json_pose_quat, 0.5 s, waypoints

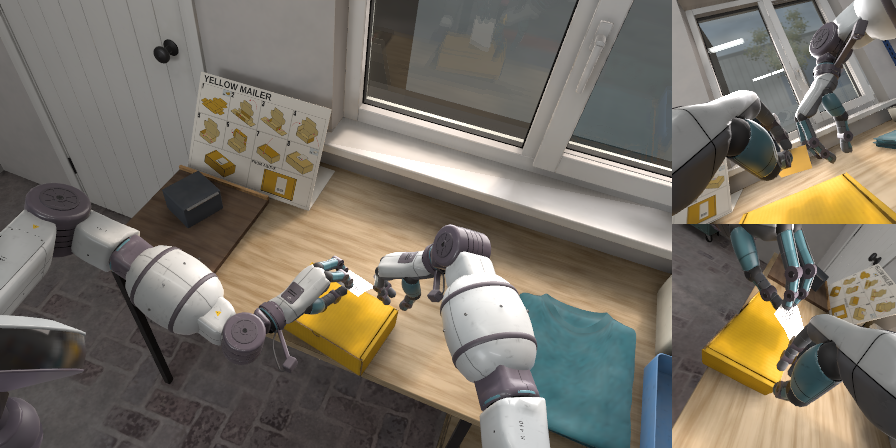R 772 -255 896, -1 -7 -100, 14 99 -7, 19, tips 21 38 154, 30 78 155, 5 78 155. L 718 -145 944, 71 -35 -61, -62 9 -78, 2, tips 23 -49 150, 30 -69 153, 6 -74 153. Base. Camera 101 -394 1895, 61 27 -75, 43 -90 3
{"right": {"position": [0.772, -0.255, 0.896], "rotation": [0.005, -0.071, -0.997, 0.036], "gripper": 0.019, "thumb": [0.021, 0.038, 0.154], "index": [0.030, 0.078, 0.155], "middle": [0.005, 0.078, 0.155]}, "left": {"position": [0.718, -0.145, 0.944], "rotation": [0.194, -0.547, 0.711, -0.396], "gripper": 0.002, "thumb": [0.023, -0.049, 0.150], "index": [0.030, -0.069, 0.153], "middle": [0.006, -0.074, 0.153]}, "base": [0.000, 0.000, 0.000]}

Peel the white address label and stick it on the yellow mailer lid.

{"right": {"position": [0.765, -0.233, 0.891], "thumb": [0.021, 0.039, 0.154]}, "left": {"position": [0.690, -0.141, 0.906], "rotation": [0.197, -0.553, 0.707, -0.395], "gripper": 0.000, "thumb": [0.023, -0.051, 0.150], "index": [0.030, -0.067, 0.153], "middle": [0.006, -0.072, 0.153]}}
